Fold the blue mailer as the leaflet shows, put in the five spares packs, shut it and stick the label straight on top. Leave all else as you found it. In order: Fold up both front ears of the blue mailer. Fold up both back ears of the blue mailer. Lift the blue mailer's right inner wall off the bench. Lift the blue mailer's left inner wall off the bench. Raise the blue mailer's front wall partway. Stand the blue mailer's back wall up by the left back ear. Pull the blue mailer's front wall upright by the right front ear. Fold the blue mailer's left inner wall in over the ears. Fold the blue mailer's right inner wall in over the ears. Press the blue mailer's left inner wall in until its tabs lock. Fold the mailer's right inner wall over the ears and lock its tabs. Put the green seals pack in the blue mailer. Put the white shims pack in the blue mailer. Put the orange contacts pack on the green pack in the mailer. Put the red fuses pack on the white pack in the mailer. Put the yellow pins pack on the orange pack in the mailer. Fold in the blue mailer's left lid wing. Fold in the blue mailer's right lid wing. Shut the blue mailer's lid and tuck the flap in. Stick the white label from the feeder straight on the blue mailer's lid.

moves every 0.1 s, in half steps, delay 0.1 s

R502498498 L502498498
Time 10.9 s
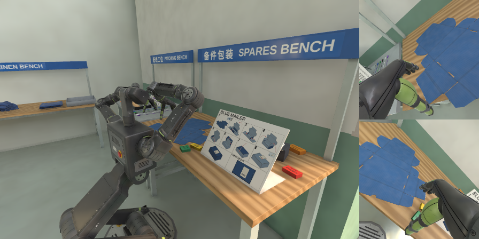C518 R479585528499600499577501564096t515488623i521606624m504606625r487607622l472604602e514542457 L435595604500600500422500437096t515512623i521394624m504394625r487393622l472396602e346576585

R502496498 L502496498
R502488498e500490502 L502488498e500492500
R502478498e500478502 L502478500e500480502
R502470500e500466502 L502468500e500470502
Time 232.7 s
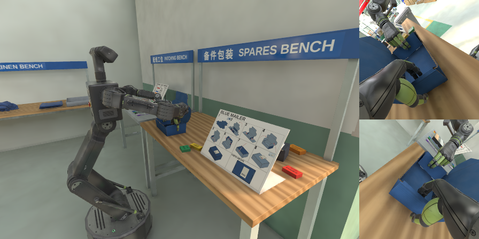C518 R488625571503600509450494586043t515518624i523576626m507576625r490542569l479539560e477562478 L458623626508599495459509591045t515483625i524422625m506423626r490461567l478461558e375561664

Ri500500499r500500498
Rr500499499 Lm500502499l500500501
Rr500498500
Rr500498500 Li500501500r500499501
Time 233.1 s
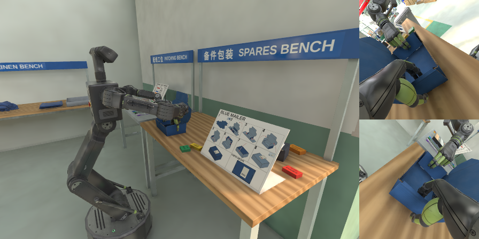C518 R487625571503600509450494586044t515518624i523577625m507576625r490543567l479539560e477562478 L458623626508599494459509591044t515483625i524423625m506423626r490461567l479461559e375561664

R498498498
Rr500499499 Li500502501
Rr500499499 Lr500499500
Ri501498501
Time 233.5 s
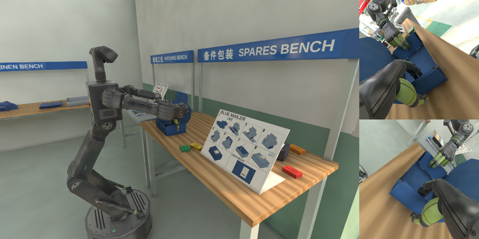C518 R487625570503600509450494586044t515518624i523577625m507576625r490541567l479539560e477562478 L458623626509599494459509591044t515483625i524423626m506424625r490460567l479461560e375561664

hold
hold
R498500498 Li500501499
hold
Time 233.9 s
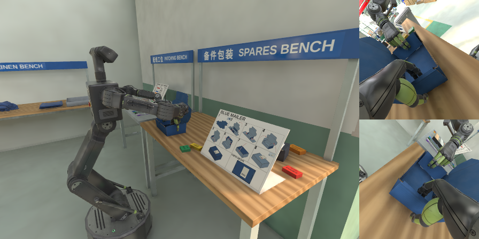C518 R487625570503600509450494586044t515518624i524577626m507576625r490540566l479539560e477562478 L458624626508599494459509591044t515483625i524424626m506424625r490460566l479461560e375561664

Ri500498499 L498504500t500495500i500503499m500505500
R498498498i499498499 L498512502498500502500i500501500m500501500
L498520502498500504500t500495500
L498528504497498506500t500495500i500499500m500498500
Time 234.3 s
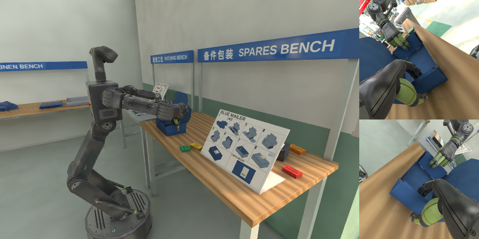C518 R487625570503600509450494586044t515518624i524577625m507576625r490540566l479539560e477562478 L458624626508599493459509591038t515479625i524425625m506426625r490459564l479461560e375562664

L497532506t500495500m500499500r500501502
L495532508499498506500t500495500
Ri500497500 Lt500495500
Lt500495500
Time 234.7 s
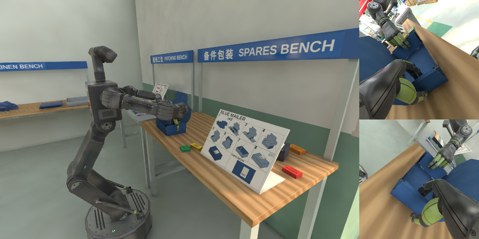C518 R487625570503600509450494586044t515518624i523577625m507576625r490540566l479539560e477562478 L459625625508599494458509590034t515473625i524424625m506424625r490459560l479461560e376563663

Lt500496500
Lt500500499
Lt501489496i499506499m500506498r500501505l500500499
Lt502476491i499512498m500512496r500500502l501500497
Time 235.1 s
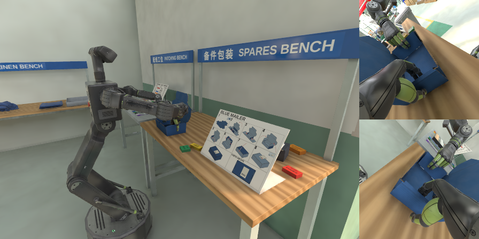C518 R487625570504600509450494586044t515518624i523576625m507576625r490540566l479539560e477563478 L459625625508599494458509590030t515470624i524425625m506425625r490459560l479461559e376562663

Lt503468487i498517497m499516495r500499500
Ri501497500 Lr500500499l501499497
L493526509495498508500t504469486i499511497m499509497r500500499l501499497
Lm500507498
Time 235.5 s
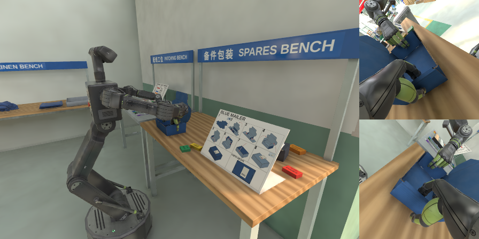C518 R487625570504600509450494586043t515518624i524576626m507576625r490540566l479539560e477562478 L458625626508600495459508591017t515467623i523435624m506436622r490455559l479461556e376562663

Ll500500498
Li499507498l500500498
Ll500500498
Ri499498499 Ll500499498
Ri499499499
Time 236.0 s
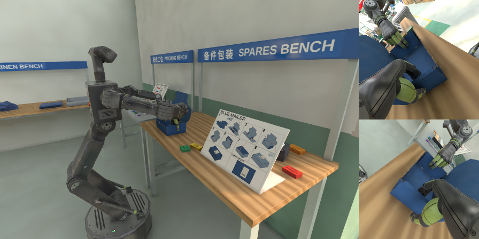C518 R487625570504600509450494586043t515518624i524575625m507576625r490540566l479539560e477562478 L458625626507600496460507591015t515466623i523436624m506436622r490455558l479460552e377562663

hold
L493524509r500501499l500499499
L493522509
Lt503470487
Ri500498500 L493520509
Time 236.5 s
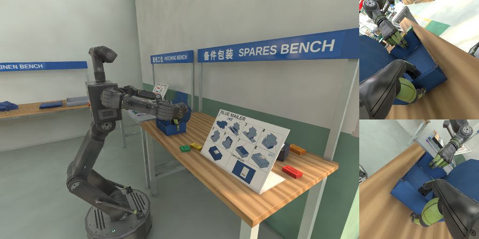C518 R487625570504600509450494586043t515518624i524576625m507576625r490540566l479539560e477562478 L458625626507600496460507591015t515466623i523436624m506436623r490454558l478459551e377562663

L493518509
Ll500499500
hold
Ri500498500
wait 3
R489480509499508510500t500505500i500500501m500495500
R483460517501516516500i500501500
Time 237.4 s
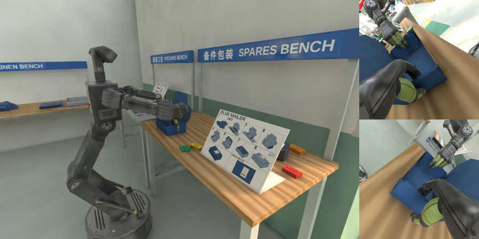C518 R487624570503600509450494587043t515518624i524576625m507576625r490540566l479539560e477562478 L458625626507600495459507591015t515466623i523436624m506436623r490454558l478458551e377562663

R483446517499512512500t500505500i500501500m500495500e504472498
R489440511498506504500i500497499m500499499 Lr500502499
R493438509496502498500t501509498i500493499m500496498r500500498l500500498
R495442512495500492500t501512497i499491499m499494498r500500497l500500497 Lr500501499
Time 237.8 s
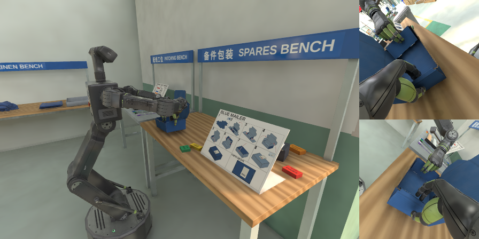C518 R484611574498600507458492590033t515524624i524574625m507571625r490540566l479539559e478556478 L458626627506600494458508591013t515465623i523437623m506437622r490456557l478458551e376562664

R496444518495500484500t501513497i499491499m499492498r500500497 Lr500501499
R494450526496500476500t501512497i499493499m500493499r500500497l501500497
R491472531496500472500t499491502i501502501m500504502r500500502l500500502
R489494533498500474500r500500502l500500502
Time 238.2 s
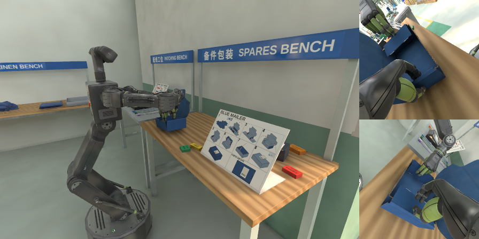C518 R484602578514599504457502590014t516535622i523565624m506564624r490540563l479539556e480549482 L458626627506600494458508590012t515464623i522437623m506437622r490456556l478458551e376563663

R492502521501500484500t499488503
Rr500500502l500500502
R500498498
R500498498500500500500
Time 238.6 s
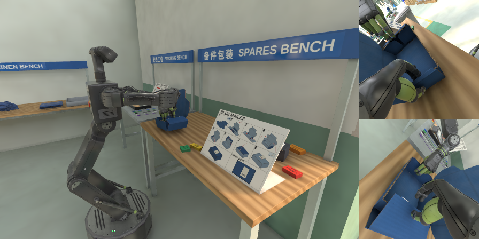C518 R483602581521598504458505590031t515523625i524570625m506570626r490540566l478539560e480548484 L458626627506600494458508590012t515464623i522437623m506437622r490456556l478458551e376562663

hold
L499514494504500504500
L501514492507500507500
L501514490509498507500e516488495
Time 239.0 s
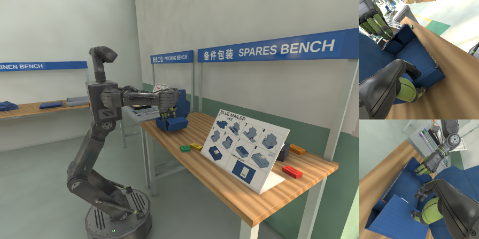C518 R483602581521598504458505590031t515523625i524570625m506570626r490540566l478539560e480548484 L458626627504600497458505591012t516464623i522437623m506437622r490456556l478458551e377561663

L501514490511498507500
L501514490511500509500
L501514490509500509500
L499514492505498506500t503473487
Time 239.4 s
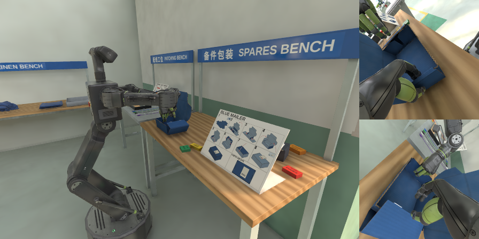C518 R483602581521598504458505590031t515523625i524570625m506570626r490540566l478539560e480548484 L459626626500600506458494591012t516464623i522437623m506437622r490456556l478458551e381558662

L498514496504498504500
L496514498
hold
hold
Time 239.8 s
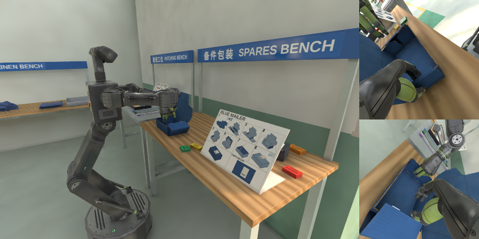C518 R483602581521598504458505590031t515523625i524570625m506570626r490540566l478539560e480548484 L459626626499600509458492590011t516463623i522437623m506437622r490456556l478458551e382557662

R498520522496496502500e504504528
R497544540494492505500e507512561
R497562534492492505500e504526552
R499566512492498503500e500534528
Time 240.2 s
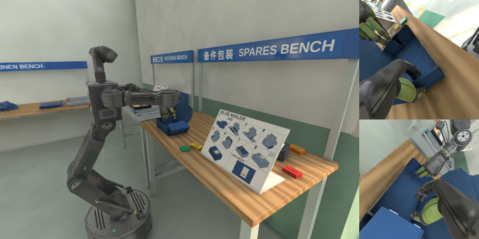C518 R483611587518598501453508588031t515523625i524570625m506570626r490540566l478539560e481551493 L459626626499600508458492590011t516463623i522437623m506438622r490456556l478458551e382557662

R505554492494500501500e499522512 L496514498
R510542481
R514522473498500500500
R517510467
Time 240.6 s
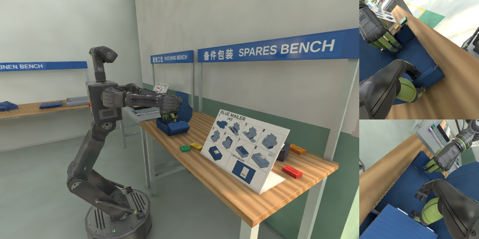C518 R485620584517599497453510588031t515523625i524570625m506570626r490540566l478539560e480555492 L459626626499600509458492590011t516463623i522437623m506438622r490456556l478458551e382557662

R517502467502500500500
R515500469
R515498471502500502500
R512498473502500502500
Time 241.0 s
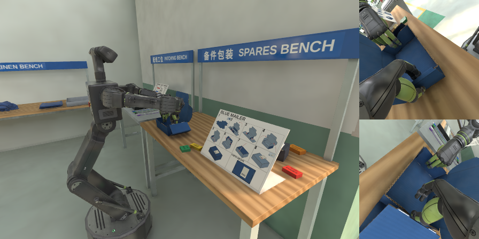C518 R488620577516599498453509588031t515524625i524570625m506570626r490540566l478539560e480556486 L459626626499600509458492590011t516463623i522437623m506438622r490456556l478458551e382557662

R515498471504500502500
R512498473t500500499
R508500483
hold
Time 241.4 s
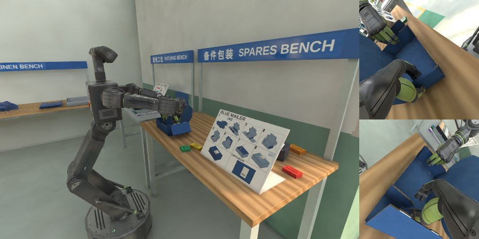C518 R491620572515599500453507588031t515524624i524570625m506570626r490540566l478539560e479556481 L459626625499600509458491590011t516463623i522437623m506438622r490456556l478458551e382557662

hold
hold
hold
R502502500509500489500t500497501i500503500m500503500
R502506498516500479500
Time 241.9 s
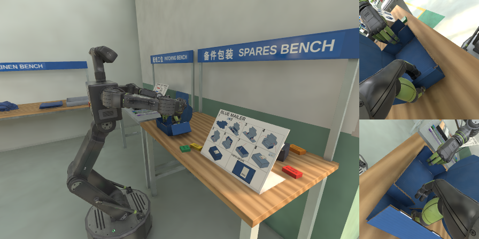C518 R491621572516599501453507588031t515524624i524570625m506570626r490540566l478539560e479557480 L459626626499600509458492590011t516463623i522437623m506438622r490456556l478458551e382557662

R502508496520500476500i500503500e491502465
R504506496520498474500t500498500
R504508496520498474500
R502510498520500476500
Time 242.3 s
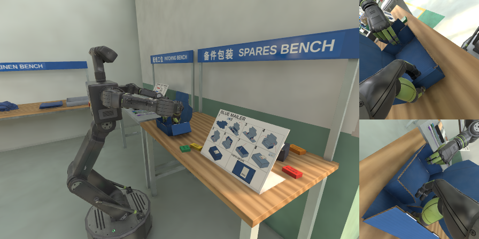C518 R493622572534593515453503588037t515521625i524573625m506573626r490540566l478539560e476558472 L459626625499600509458491590011t516463623i522437623m506438622r490456556l478458551e382557662

R500512500520500476500
R500512500520500474500
R500512500520500474500
R500512502520500474500
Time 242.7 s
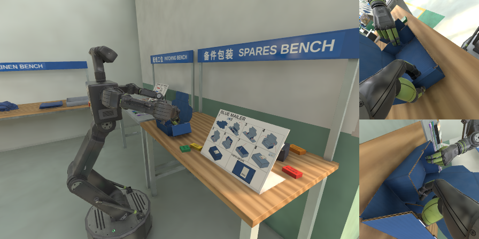C518 R493624572550582528453499588038t515520624i524573625m506573626r490540566l478539560e473563467 L459626626499600509458491590011t516463623i522437623m506438622r490456556l478458551e382557662

R500512502518502473500t500501500
R500510500516502473500
R500508500514500473500
R500508500512500477500
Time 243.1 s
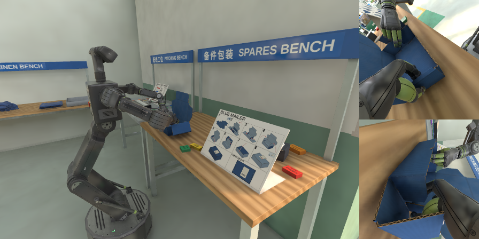C518 R494626573565567537453496588037t515521624i524573625m506573626r490540566l478539560e468574462 L459626626499600509458492590011t516463623i522437623m506438622r490456556l478458551e382557662

R498508500507502485500
R498508502
R500508502500500498500
R500508502
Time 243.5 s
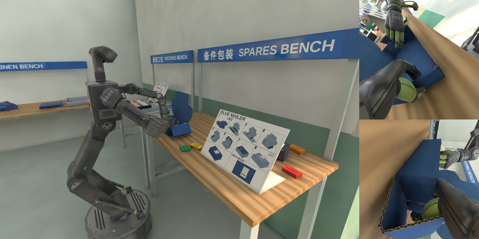C518 R494628573570559540453496588037t515521624i524573625m506573626r490540566l478539560e465580461 L459626625499600509458491590011t516463623i522437623m506438622r490456556l478458551e382557662

hold
hold
hold
R502506498 Lt501486495i500503499m500502499
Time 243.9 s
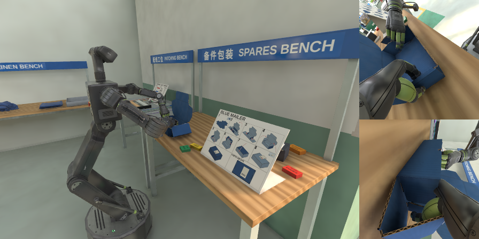C518 R493629574570559540453496588037t515521624i524573625m506573626r490540566l478539560e465580462 L459626625499600509458491590011t516463623i522437623m506438622r490456556l478458551e382557662

R502508498 Lt500499500i500501500m500501500r500500501
R500508498 L496508498t500502500i500498500m500498500r500500501
L496502500t500504500i500496501m500496501r500500501
L496492500496500500500t500513500i500489501m500489502r500501502l500501501
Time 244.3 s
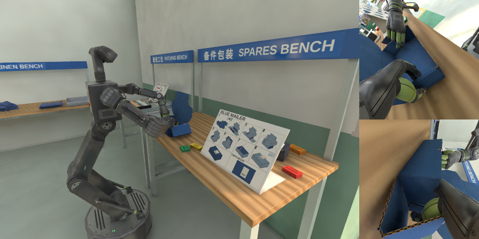C518 R494629574570560540453496588037t515521624i524573625m506573626r490540566l478539560e465580462 L459626625498600508458492590015t515466623i523435623m506436622r490456556l478458551e382557662

L496484502494498497500t500515501i501486502m500486503r500502503l501502505
L497484506490496495500t500511501i501486501m500486503r500502505l500501503
R500506498 L497490510485496493500i501489501m501489502r500504505l501502506
L499494510481496490500m501493501r500502504
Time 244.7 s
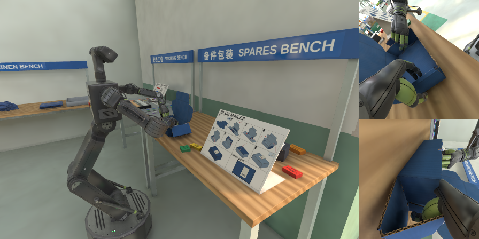C518 R494629574570560539453496588037t515521624i524573625m506573626r490540566l478539560e465579462 L459624626501600503456498590045t515480624i523420625m506421625r490458560l478459555e380557663

L501496510483496491500i500501500r500502503
L501500508487496493500i500505500m500500501r500500502l500500502
L500506504490496495500i500506500m500503500r500500502
L500512502i500506500m499505500
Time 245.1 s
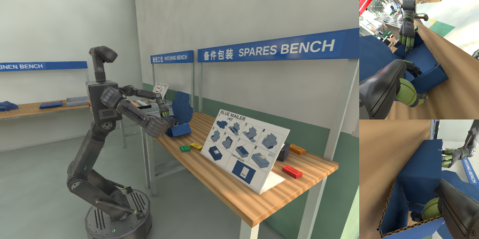C518 R494629574570560540453496588037t515521624i524573625m506573626r490540566l478539560e465579462 L459623627507599491454511588049t515481624i524417626m507416626r490460564l479461559e376561664

L498516502i500505500m499505499r500499502
L498524502i499505499m500504499
L498528502m500503499r500500503
L496528504m500503500r500500504
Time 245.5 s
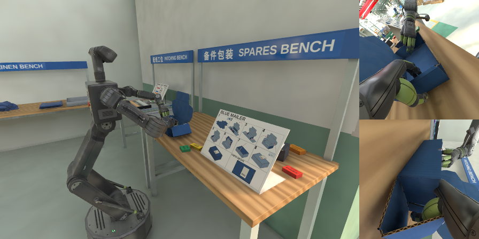C518 R493629573570560540453496588037t515521624i524573625m506573626r490540566l478539560e465579462 L460624627510599490454514588044t515481624i524422625m506421625r490460562l478461559e375563664

L496528504
Li500502500
Lm500502500r500500505
Lr500500506
R506508503 Li500501501
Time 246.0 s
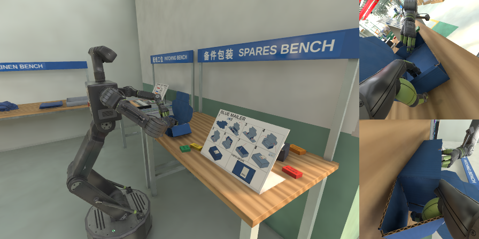C518 R493629573570560540453496588037t515521624i524573625m506573626r490540566l478539560e465579462 L460624627511599490454514588043t515481624i524422625m506422626r490460562l478461559e374563664

R508510505 Lr500499507
R510510505
R512510505 Lr499499508
R514512505 Lm500502499
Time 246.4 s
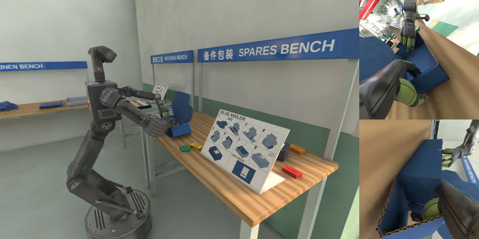C518 R494629574570560540453496588037t515521624i524573625m506573626r490540566l478539560e465579462 L460624627511599490454514588044t515481624i524422626m506422626r490459563l478461559e374563664

R512512505 Li499501499
R508510503 Lr500500508
hold
Li500501500m500503499
hold
